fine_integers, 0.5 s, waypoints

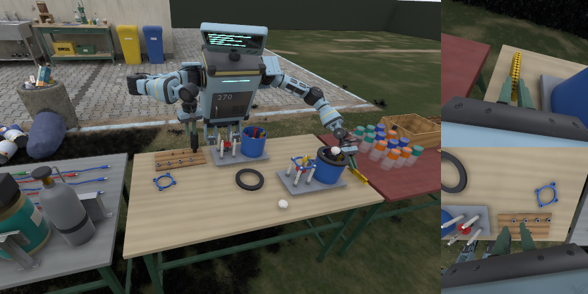R 414 -309 270, 1 0 -100, 25 -97 0, 23. L 627 597 64, 83 0 -56, 1 -100 1, 13. Base. Camera 1294 -402 833, -77 22 -59, 24 97 4
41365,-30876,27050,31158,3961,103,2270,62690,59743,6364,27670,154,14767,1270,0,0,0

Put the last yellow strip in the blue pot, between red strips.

41346,-30908,27008,31160,3962,109,2270,62120,59466,24779,27702,192,14603,783,-3,-19,4
